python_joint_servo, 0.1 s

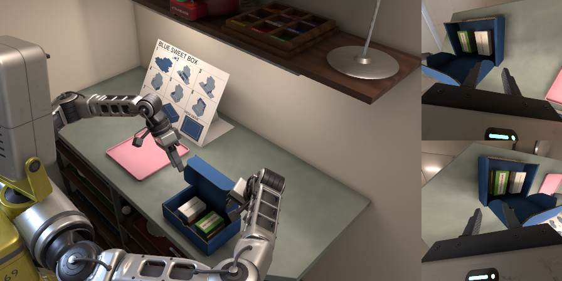R joints 110 60 -111 94 -58 68 10, 476 -238 147, 6 47 -88, -30 85 43, 46. L joints 82 31 -74 96 -87 76 47, 473 19 147, 7 -47 -88, 29 86 -43, 46. Torso joints 328. Base. Camera -79 -704 983, 54 56 -63, 72 -69 0
right.servo_j([1.914, 1.045, -1.939, 1.642, -1.006, 1.191, 0.173])
right.gripper.move(0.046)
left.servo_j([1.430, 0.539, -1.290, 1.671, -1.521, 1.318, 0.828])
left.gripper.move(0.046)
torso.move(0.328)
base.move(0.000, 0.000, 0.000)

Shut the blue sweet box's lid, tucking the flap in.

right.servo_j([1.845, 1.002, -1.856, 1.575, -1.023, 1.215, -0.283])
left.servo_j([1.434, 0.491, -1.281, 1.587, -1.524, 1.331, 0.335])
